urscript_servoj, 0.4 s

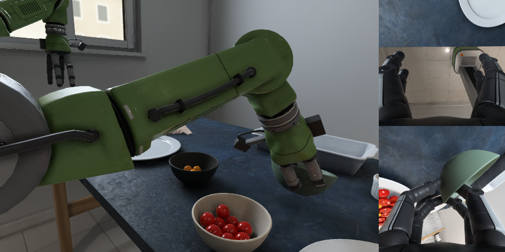R joints 6 14 44 49 150 84 120, 732 -293 994, 58 -16 -80, 73 54 42, 0, tips 20 -6 145, 18 8 146, -18 10 145, -18 -4 144. L joints 31 18 87 11 106 164 163, 503 447 1134, -2 -2 -100, -3 -100 2, 126, tips 18 74 147, 18 -74 147, -18 -74 147, -18 74 147. Torso joints 775. Camera 299 -437 1189, 65 72 -24, 75 -67 3
servoj([0.1110, 0.2500, 0.7650, 0.8586, 2.6235, 1.4610, 2.0878]) # right
rq_move(255) # right
set_thumb([0.020, -0.006, 0.145]) # right
set_index([0.018, 0.008, 0.146]) # right
set_middle([-0.018, 0.010, 0.145]) # right
set_ring([-0.018, -0.004, 0.144]) # right
servoj([0.5399, 0.3199, 1.5229, 0.1955, 1.8507, 2.8651, 2.8498]) # left
rq_move(0) # left
set_thumb([0.018, 0.074, 0.147]) # left
set_index([0.018, -0.074, 0.147]) # left
set_middle([-0.018, -0.074, 0.147]) # left
set_ring([-0.018, 0.074, 0.147]) # left
set_torso([0.775])

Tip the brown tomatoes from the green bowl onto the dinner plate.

servoj([-0.0020, 0.1343, 0.8647, 0.9738, 2.5456, 1.4961, 1.9619]) # right
set_thumb([0.018, 0.015, 0.133]) # right
set_index([0.018, -0.024, 0.125]) # right
set_middle([-0.018, -0.019, 0.128]) # right
set_ring([-0.018, 0.022, 0.127]) # right
servoj([0.5407, 0.3184, 1.5252, 0.1947, 1.8507, 2.8654, 2.8487]) # left
